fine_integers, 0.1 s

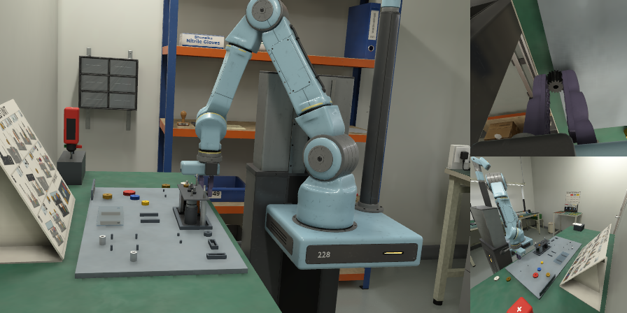R -123 -278 26, 0 0 -100, 0 -100 0, 12. Base. Camera 1244 -527 383, -96 23 -18, 22 97 6
-12264,-27846,2621,31413,69,35,1223,0,0,0

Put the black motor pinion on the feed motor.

-12193,-27854,3123,31406,65,30,675,-16,-8,-2
